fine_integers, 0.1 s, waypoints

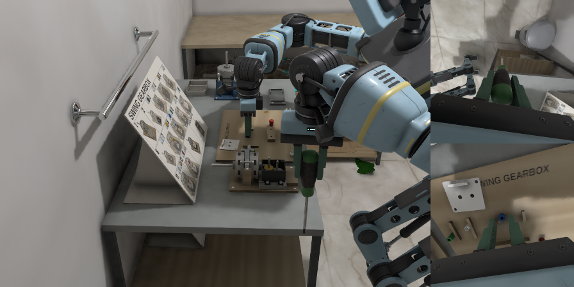R 531 -188 37, 0 0 -100, -6 -100 0, 23. L 441 349 236, -1 0 -100, 98 -19 -1, 31. Base. Camera 596 1053 721, 3 -86 -51, -100 -2 -3
53110,-18797,3662,31381,-919,-13,2304,44089,34911,23635,-24201,-19878,131,3146,0,0,0

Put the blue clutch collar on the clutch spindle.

53116,-18802,2529,31397,-795,6,2304,44099,34886,23700,-24198,-19840,158,0,12,-2,1
